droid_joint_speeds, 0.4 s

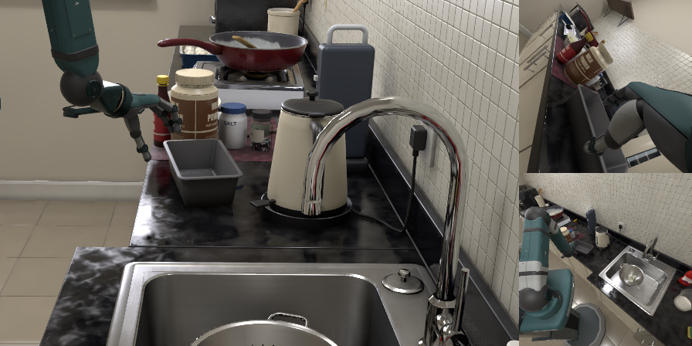R joints -89 54 116 -52 -14, 63 583 991, 15 42 -89, -18 90 39, 79, tips 15 0 125, 21 94 126, 4 93 126. Torso joints 829. Camera 1223 -440 1475, -62 71 -34, 75 67 4

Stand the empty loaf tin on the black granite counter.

[-0.08, -0.19, 0.64, -0.80, 0.00, 0.00, 0.000, -0.011, -0.005, 0.000, 0.010, -0.004, 0.000, 0.011, 0.000, 0.000]
